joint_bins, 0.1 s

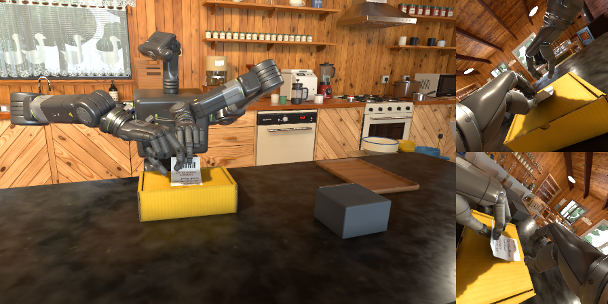R joints 115 43 -96 87 122 -35 -25, 620 -81 123, 23 36 -91, 49 76 42, 24, tips 15 27 124, 24 66 126, 6 66 125, -10 40 66, -21 39 60. L joints 129 13 -111 118 35 -85 114, 540 -31 112, 61 -5 -79, -79 6 -62, 0, tips 15 -41 124, 23 -51 125, 5 -52 125, -10 -43 56, -22 -42 51. Torso joints 177. Base. Camera 1322 -164 353, -92 29 -27, 30 95 1

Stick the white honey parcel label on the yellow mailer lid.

128 121 123 126 127 135 132 64 128 128 128 128 128 128 128 128 128 128 128 128 128 128 128 127 128 127 129 127 127 129 0 128 128 128 128 128 128 128 128 128 128 128 128 128 128 128 129 128 128 128
